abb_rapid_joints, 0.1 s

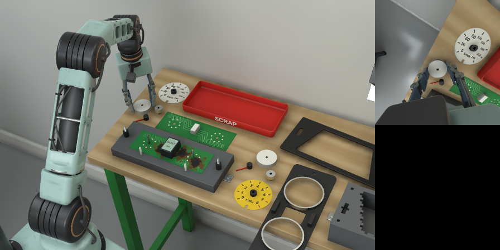R joints -13 34 13 88 -9 59 -23, 533 206 -3, 0 -1 -100, 79 -61 0, 54. Torso joints 256. Base. Camera -358 -755 1163, 53 47 -70, 59 -80 -9
MoveAbsJ [-13.2,34.5,13.1,87.6,-8.9,59.4,-23.4], vmax, fine, tool0;
g_MoveTo 54.5;
Set_torso [255.7];
Set_base [0.0,0.0,0.0];

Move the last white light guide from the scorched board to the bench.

MoveAbsJ [-13.2,34.8,13.1,87.6,-8.9,59.0,-23.3], vmax, fine, tool0;
g_MoveTo 45.7;
